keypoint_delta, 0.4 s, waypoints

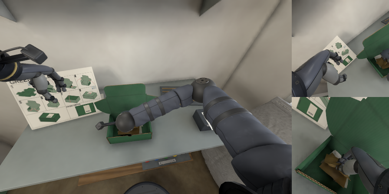R -109 535 311, 0 100 0, -19 0 98, 0, tips 16 39 125, 22 53 126, 5 51 127, -12 47 122, -28 49 109. L -309 253 270, 0 100 0, 16 0 -99, 40, tips 15 -19 124, 24 -74 125, 6 -74 125, -10 -40 66, -21 -39 60. Base. Camera 1428, 0 71 71, 100 0 0

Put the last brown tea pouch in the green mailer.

R500506500t501512495i498496498m499499498r500505501l499506501 L500500500501500496499500505t500500500i500500500m500501500l500500500 B500500500
